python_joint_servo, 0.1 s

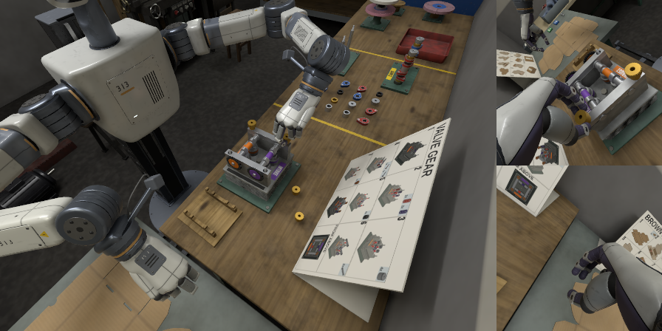R joints 105 65 -98 112 71 -67 49, 563 -284 136, 0 0 -100, 100 5 0, 24, tips 15 27 124, 23 66 126, 7 67 125, -9 40 66, -21 39 59. L joints 101 42 -92 83 129 -77 -60, 550 143 166, 0 0 -100, 16 99 0, 18, tips 16 -30 124, 24 -63 125, 6 -63 125, -10 -43 56, -22 -42 51. Torso joints 624. Camera 766 -271 657, -40 44 -80, 80 60 -6
right.servo_j([1.831, 1.132, -1.710, 1.957, 1.238, -1.171, 0.855])
right.gripper.move(0.024)
right.move_thumb(0.015, 0.027, 0.124)
right.move_index(0.023, 0.066, 0.126)
right.move_middle(0.007, 0.067, 0.125)
right.move_ring(-0.009, 0.040, 0.066)
right.move_little(-0.021, 0.039, 0.059)
left.servo_j([1.764, 0.738, -1.609, 1.456, 2.255, -1.336, -1.043])
left.gripper.move(0.018)
left.move_thumb(0.016, -0.030, 0.124)
left.move_index(0.024, -0.063, 0.125)
left.move_middle(0.006, -0.063, 0.125)
left.move_ring(-0.010, -0.043, 0.056)
left.move_little(-0.022, -0.042, 0.051)
torso.move(0.624)

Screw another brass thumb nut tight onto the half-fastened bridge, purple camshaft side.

right.servo_j([1.832, 1.132, -1.709, 1.958, 1.239, -1.172, 0.856])
right.move_thumb(0.015, 0.028, 0.124)
left.servo_j([1.745, 0.714, -1.586, 1.421, 2.267, -1.396, -1.122])
left.gripper.move(0.022)
left.move_thumb(0.016, -0.028, 0.124)
left.move_index(0.024, -0.066, 0.125)
left.move_middle(0.006, -0.067, 0.125)
left.move_ring(-0.010, -0.041, 0.056)
left.move_little(-0.021, -0.041, 0.051)
